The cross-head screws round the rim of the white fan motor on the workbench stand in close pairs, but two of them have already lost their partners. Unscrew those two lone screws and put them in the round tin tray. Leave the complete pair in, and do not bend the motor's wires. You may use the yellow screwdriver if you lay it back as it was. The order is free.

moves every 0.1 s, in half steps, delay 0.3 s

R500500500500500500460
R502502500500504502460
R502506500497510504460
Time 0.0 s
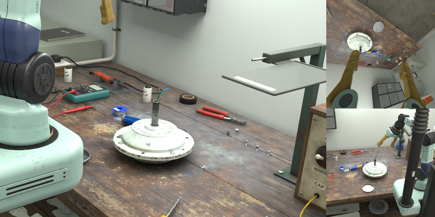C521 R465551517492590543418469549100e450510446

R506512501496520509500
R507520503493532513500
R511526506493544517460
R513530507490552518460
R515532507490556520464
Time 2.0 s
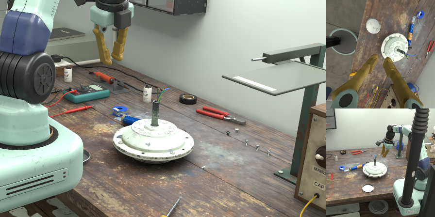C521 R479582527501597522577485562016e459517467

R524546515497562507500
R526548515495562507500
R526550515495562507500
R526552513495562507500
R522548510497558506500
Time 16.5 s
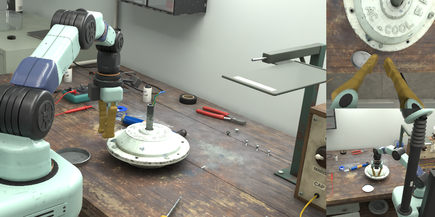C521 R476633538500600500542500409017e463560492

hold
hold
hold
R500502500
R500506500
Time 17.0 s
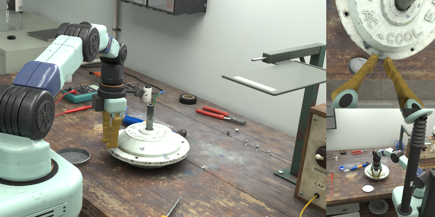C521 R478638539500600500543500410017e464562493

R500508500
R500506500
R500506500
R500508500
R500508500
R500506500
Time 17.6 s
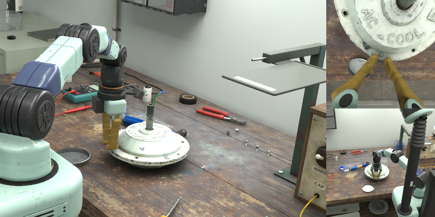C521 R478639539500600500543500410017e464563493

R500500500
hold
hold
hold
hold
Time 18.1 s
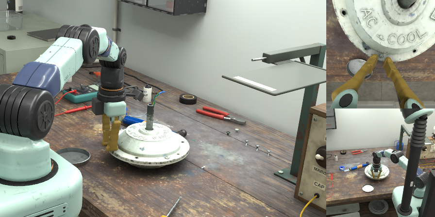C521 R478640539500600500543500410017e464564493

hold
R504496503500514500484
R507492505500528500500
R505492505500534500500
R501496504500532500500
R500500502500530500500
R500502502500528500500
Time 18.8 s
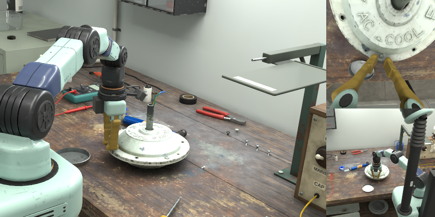C521 R479639540500600500531500405017e464565493

R500508500500518500500
R500514500
R500514500
R500514500500496500500
R500514500498484500500
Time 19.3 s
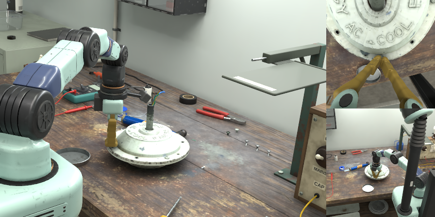C521 R479640540500600500509500400000e464566494

R500514498498470502500
R500514498498462502500
R500514498498460502500
R500514498498460502500
R500514498498460502500
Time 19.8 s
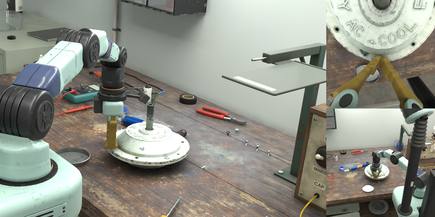C521 R479640540501600501519500402000e464566494

R500514498498460500500
R502514498498460500500
R502514498498460502500
R500512498498464502500
R498502498498476502500
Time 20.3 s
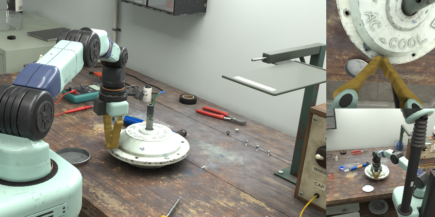C521 R479640539501600501555500416000e464565493

R496492497498492502510
R496490497500512500500
R496492499500526500500
R498496500500532500500
R500500502500532500500
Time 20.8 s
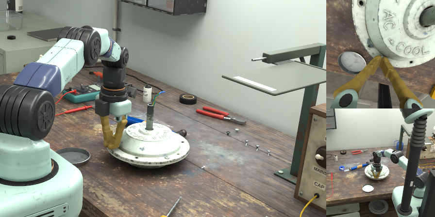C521 R479639539500600500570500428000e464563493

R500500502500530500500
R500500502500528500500
R500500502500518500500
hold
hold
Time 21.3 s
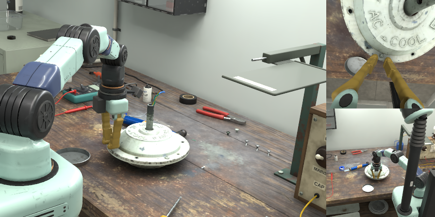C521 R478639539500600500547500412016e464564493

hold
R507502495
R512504490
R510508492
R503510496
R494506497
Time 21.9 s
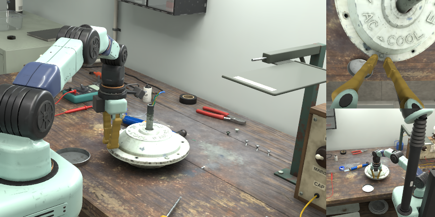C521 R479639539500600500542500409016e465564493

R489506492
R491506486
R496506481
R504506480
R513506484
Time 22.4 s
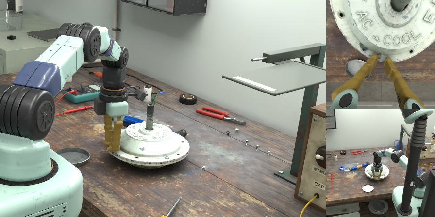C521 R479640538501600501542501409016e464561492

R518506493
R520504502
R513502509
R502500513
R495500513
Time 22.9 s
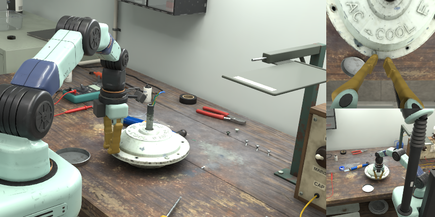C521 R480640534500600501543501410016e466560491

R493502515
R493506515
R493510513
R489510504
R487508495
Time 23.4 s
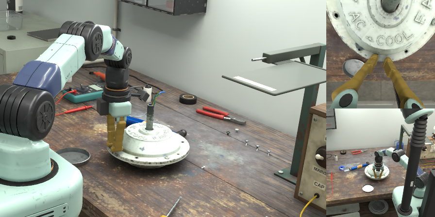C521 R481639537500600500542500409016e465563492

R489506486
R496506481
R506506481
R513504486
R520504494
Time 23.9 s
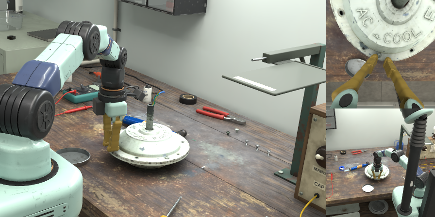C521 R478640537501600501543501410016e464560491

R520504502
R513502509
R504500513
R497500514
R493502513
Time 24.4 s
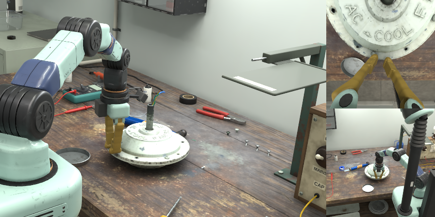C521 R481639535500600501543500410016e466560491

R493506513
R493508513
R489510506
R487508495
R491506486
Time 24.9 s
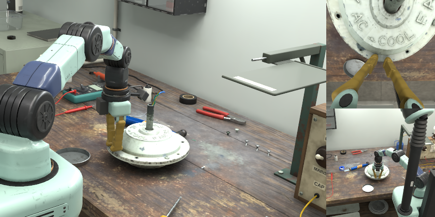C521 R481639537500600500542500409016e465563492

R496506481
R506504481
R513504484
R519504496
R520504502
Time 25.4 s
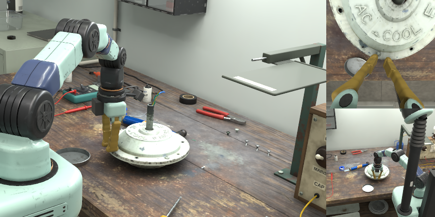C521 R478640536501600501543500410016e464559491

R515500505
R507496507
R492494521
R480494531
R483496523
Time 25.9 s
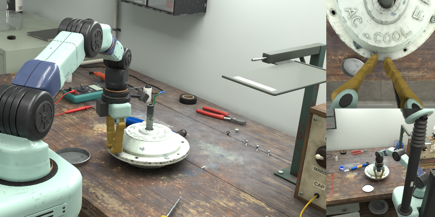C521 R482639535500600500543500410016e466560491

hold
hold
hold
R505502495
R508506491
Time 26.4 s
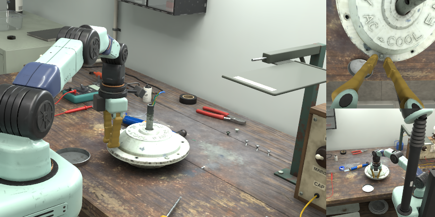C521 R479638540500600500543500410016e464564493

R507508493
R503508496
R495506495
R487504491
R491502486
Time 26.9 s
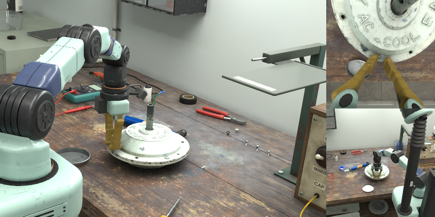C521 R480639539500600500543500409016e465564493

R496502481
R506502481
R515502485
R520504494
R520504502
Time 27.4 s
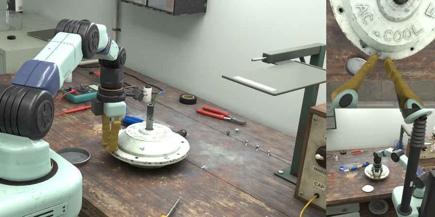C521 R478640536500600501543500410017e464559491

R513502509
R504500513
R497498514
R495500515
R493504515
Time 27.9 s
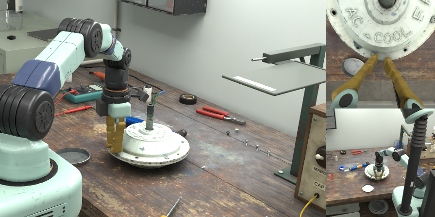C521 R481639535500600500543500409016e466561491

R494508509
R491506502
R487506495
R488504488
R495504483
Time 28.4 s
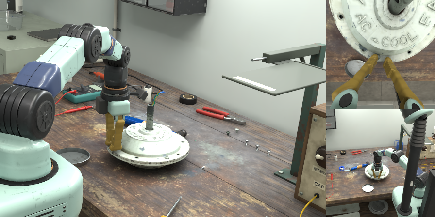C521 R480639538500600500542500409016e465563493

R505504483
R513502484
R520502494
R522502502
R513502509
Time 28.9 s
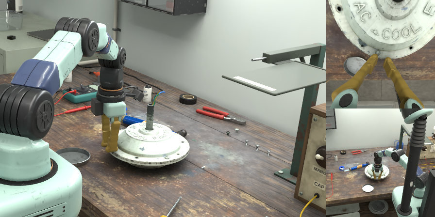C521 R478639535500600500543500410016e464559491

R504500511
R497498514
R493500513
R493504513
R494506509
